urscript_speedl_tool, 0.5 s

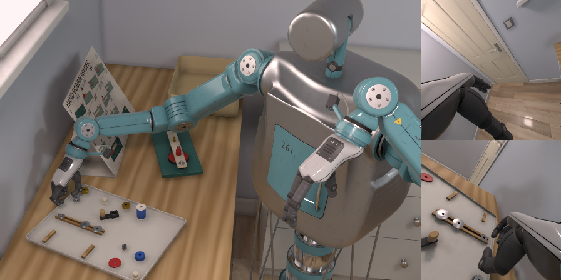R -363 1138 1372, 1 100 0, -62 0 -79, 16, tips 17 25 106, 17 69 108, 6 44 74. L 215 684 839, 0 100 0, 76 0 65, 96, tips 15 12 123, 21 -106 124, 4 -106 125. Base. Camera 1188, 3 55 83, 100 -5 0

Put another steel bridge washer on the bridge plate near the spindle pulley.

speedl(in_tool([-0.015, 0.052, 0.028, 0.00, 0.00, 0.07]), a=5) # right
rq_move(212) # right
set_thumb([0.000, 0.000, 0.000]) # right
set_index([0.000, 0.000, 0.000]) # right
set_middle([0.000, 0.000, 0.000]) # right
speedl(in_tool([0.000, 0.000, 0.000, 0.00, 0.00, 0.00]), a=5) # left
rq_move(0) # left
set_thumb([0.000, 0.000, 0.000]) # left
set_index([0.000, 0.000, 0.000]) # left
set_middle([0.000, 0.000, 0.000]) # left
set_base([0.000, 0.000, 0.000])
